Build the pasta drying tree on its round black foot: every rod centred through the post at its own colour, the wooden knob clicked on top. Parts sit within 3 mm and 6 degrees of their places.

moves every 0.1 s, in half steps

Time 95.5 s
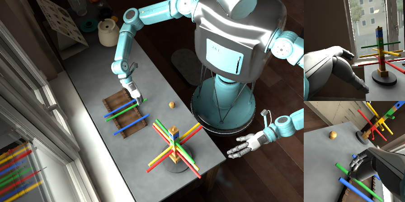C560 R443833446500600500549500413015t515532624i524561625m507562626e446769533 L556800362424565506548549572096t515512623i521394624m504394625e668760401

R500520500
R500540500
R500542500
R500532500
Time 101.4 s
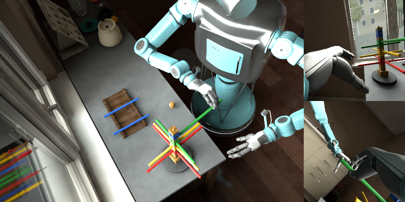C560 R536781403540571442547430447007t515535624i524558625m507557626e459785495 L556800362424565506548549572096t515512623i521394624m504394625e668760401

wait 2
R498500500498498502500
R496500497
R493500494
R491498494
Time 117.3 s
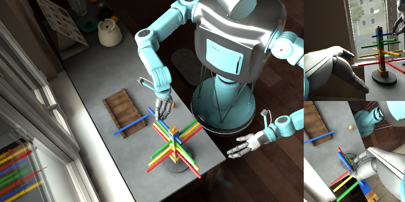C560 R478771385465569437553570547007t514536624i523558625m506558626e467740467 L556800362424565506548549572096t515512623i521394624m504394625e668760401

R544500446
R541498449
R530500461
R519500475
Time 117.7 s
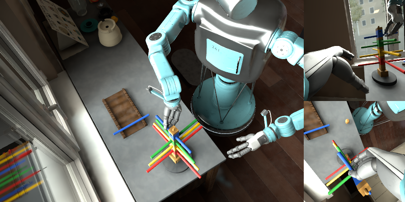C560 R486771375464569437553570547007t514536624i523558625m506558626e480737458 L557800361424565506548549573096t515512623i521394624m504394625e668760401

R508500489e511490494
hold
hold
hold
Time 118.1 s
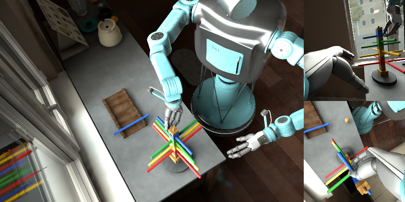C560 R486771375464569437553571547007t514536624i523558625m506558626e481736458 L556800362424565506548549572096t515512623i521394624m504394625e668760401

hold
Rt500506498i500497499m500496498
Rt501500500i500499500m500499500
Rt500499500i500501500m500501500
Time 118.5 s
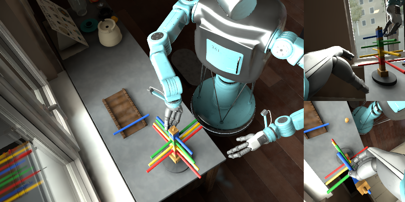C560 R486771375464569437553571547009t515535624i523559625m506559626e481736458 L556800362424565506548549572096t515512623i521394624m504394625e668760401

Rt500499500i500502500m500502500
Rt500499500i500503500m500502500
Rt500498500i500503500m500503500
Rt500498500
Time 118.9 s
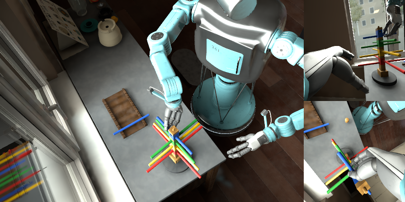C560 R486771375464569437553571547014t515533624i523562625m506562626e481736458 L556800362424565506548549572096t515512623i521394624m504394625e668760401

Rt500497500m500502500
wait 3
Rt501500500
Rm500500499
hold
hold
R509482516t500501500
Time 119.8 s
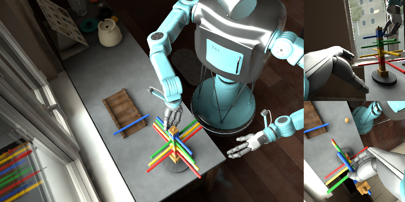C560 R486771375464569437553571547017t515531624i523563625m506563625e481736458 L556800362424565506548549572096t515512623i521394624m504394625e668760401

R515464534501502496500t500506499i500499500m500498500
R504456552501516484500t500501500i500501500m501500500
R483464560502530472500t500505499i500498500m500498500
R462480555501540464500t500498500i500499500m500500501
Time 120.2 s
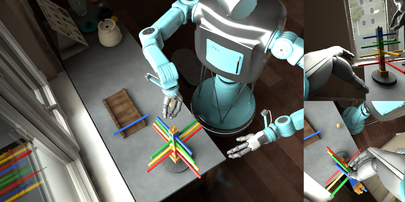C560 R486763386465574442569562538012t515535624i523562625m506562625e472735463 L556800362424565506548549572096t515512623i521394624m504394625e668760401

R449494547503546458500t500502500m500499500
R444502542503550456500t500497501
R442508541503550456500
R440520541503548456500e447534558
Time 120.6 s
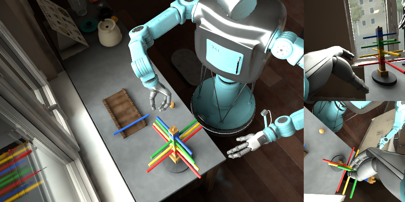C560 R474764396473585455593534509014t515532624i523561625m507561625e460741474 L556800362424565506548549572096t515512623i521394624m504394625e668760401

R442532541501548457500e448542565
R442546543501548457500
R442560543501548455500
R440578543503548456500
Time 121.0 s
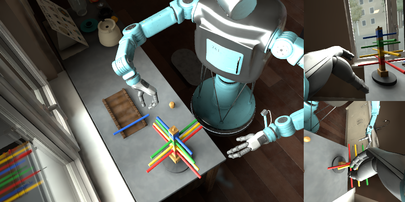C560 R462775405487592464596503474015t515532625i523561625m507561625e450752489 L556800362424565506548549572096t515512623i521394624m504394625e668760401

R442592543503546458500
R444602542502546460500
R447608540502544460500
R449612540500542461500e501560572
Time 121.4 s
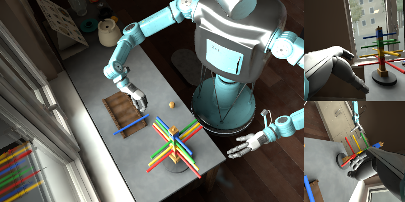C560 R451797414505594467579476443015t515532625i523561625m507561625e447768506 L556800362424565506548549572096t515512623i521394624m504394625e668760401

R449614538501542464500e507554565
R451616537501540465500e514554550
R456614534501536467500e519554535
R468602526501528476500e521546517
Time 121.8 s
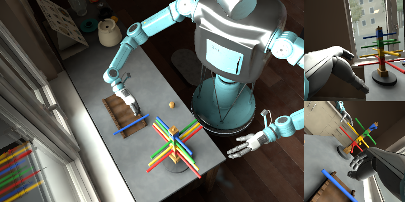C560 R441822422519591464552460424015t515532625i523561625m507561625e449780517 L556800362424565506548549572096t515512623i521394624m504394625e668760401

R480588516501518486500e520538500
R491564506501510494500e516526491
R498540502e510516490
R500520500500500500500e504506493
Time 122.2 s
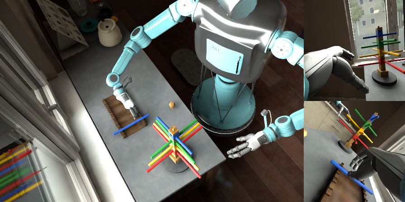C560 R440834423521591463545458421015t515532625i523561625m507561625e453786516 L556800362424565506548549572096t515512623i521394624m504394625e668760401

hold
hold
hold
hold
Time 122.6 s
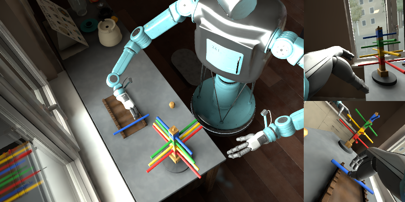C560 R440834423521591463545458421015t515532625i523561625m507561625e453786516 L556800362424565506548549572096t515512623i521394624m504394625e668760401

R506516491
R510534484
R510538484
R506528489
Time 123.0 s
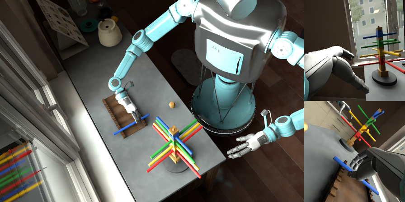C560 R441840420521591463545458421015t515532625i523561625m507561625e455788512 L556800362424565506548549572096t515512623i521394624m504394625e668760401

R503516495
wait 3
R500500500
hold
hold
Rt500506500i500496500m500496500
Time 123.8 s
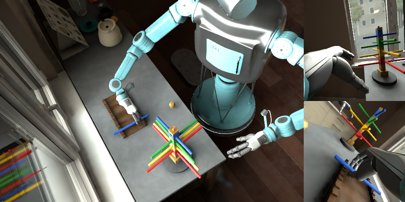C560 R442841420521591463545458421014t515532625i523561625m507561625e456789510 L556800362424565506548549572096t515512623i521394624m504394625e668760401

hold
Rt500506500i500496500m500495500
Rt500503499i500499500m500499500
Rt501508497i500498499m500497498
